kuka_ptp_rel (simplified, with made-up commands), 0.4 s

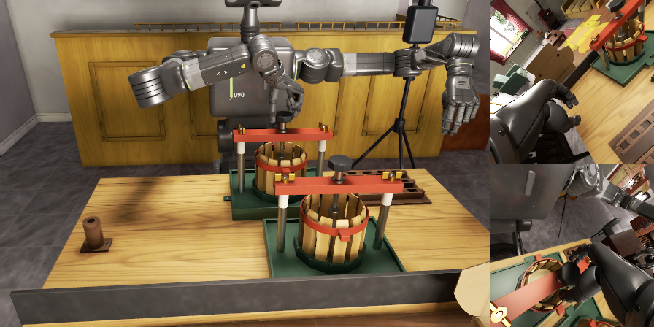R joints 96 15 -73 103 120 -77 -36, 292 79 279, 0 0 -100, -60 80 0, 67, tips 15 6 125, 24 87 126, 6 88 126, -10 40 66, -22 39 60. L joints 60 91 -36 95 99 -74 -10, 419 506 281, 0 0 -100, -96 26 0, 19, tips 15 -29 125, 24 -64 126, 7 -64 126, -10 -40 66, -21 -39 60. Torso joints 288. Base. Camera 1340 -110 674, -88 7 -46, 7 100 0

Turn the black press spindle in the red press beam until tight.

R: PTP_REL {A1 -1.25, A2 -6.05, A3 1.24, A4 -8.36, A5 5.20, A6 -12.06, A7 -18.59}
R: GRIP(60.0)
R: SET_thumb({thumb_x 0.2, thumb_y 3.5, thumb_z 0.0})
R: SET_index({index_x 0.0, index_y -3.2, index_z 0.0})
R: SET_middle({middle_x 0.0, middle_y -5.2, middle_z 0.0})
L: PTP_REL {A1 0.00, A2 -0.05, A3 0.00, A4 0.18, A5 -0.14, A6 0.00, A7 0.20}
